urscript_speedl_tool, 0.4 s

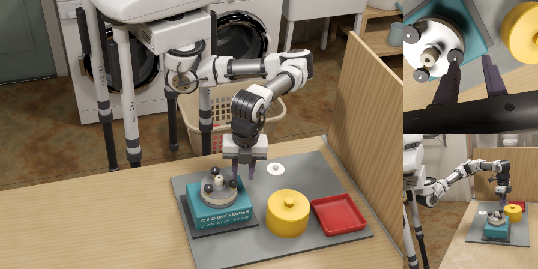R 105 932 938, 0 100 -1, 100 0 -4, 30. Base. Camera 1110, 0 65 76, 100 0 0

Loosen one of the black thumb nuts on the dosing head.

speedl(in_tool([0.006, -0.051, 0.020, 0.00, 0.00, 0.38]), a=5)
rq_move(185)
set_base([0.000, 0.000, 0.000])
